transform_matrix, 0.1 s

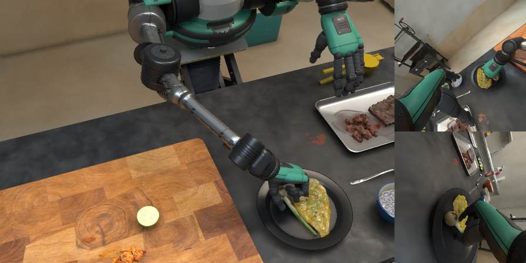R 737 -60 25, 39 6 -92, -19 98 -1, 15, tips 14 26 124, 15 69 126, 6 43 74, -10 41 66, -21 39 59. L 606 56 288, 0 0 -100, -100 0 0, 96, tips 15 12 123, 21 -106 124, 4 -106 125, -13 -107 122, -28 -104 102. Camera 1216 -484 935, -63 24 -74, 34 94 1
right matrix: -0.901 -0.185 0.393 0.737 -0.174 0.983 0.064 -0.060 -0.398 -0.010 -0.917 0.025; gripper: 0.015; thumb: 0.014 0.026 0.124; index: 0.015 0.069 0.126; middle: 0.006 0.043 0.074; ring: -0.010 0.041 0.066; little: -0.021 0.039 0.059
left matrix: 0.000 -1.000 -0.001 0.606 -1.000 0.000 0.000 0.056 0.000 0.001 -1.000 0.288; gripper: 0.096; thumb: 0.015 0.012 0.123; index: 0.021 -0.106 0.124; middle: 0.004 -0.106 0.125; ring: -0.013 -0.107 0.122; little: -0.028 -0.104 0.102

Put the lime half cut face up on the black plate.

right matrix: -0.901 -0.185 0.393 0.727 -0.174 0.983 0.064 -0.069 -0.398 -0.010 -0.917 0.053; thumb: 0.015 0.026 0.124; index: 0.015 0.068 0.125; middle: 0.006 0.043 0.073; ring: -0.010 0.040 0.066
